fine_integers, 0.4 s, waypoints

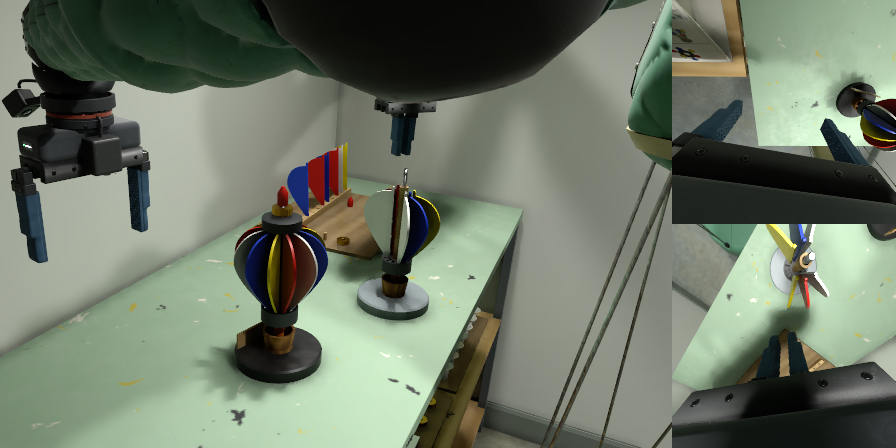R 579 -34 285, 1 -1 -100, 40 92 0, 12. L 579 620 292, 0 0 -100, 0 -100 0, 110. Base. Camera 15 947 547, 55 -76 -35, -80 -60 6
57911,-3361,28470,6323,30673,-59,1210,57898,62008,29232,31387,-56,-60,11000,0,0,0

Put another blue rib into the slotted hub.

69154,-6703,26394,16739,26268,-336,1610,57965,62192,29071,31389,-56,-70,11000,0,0,0
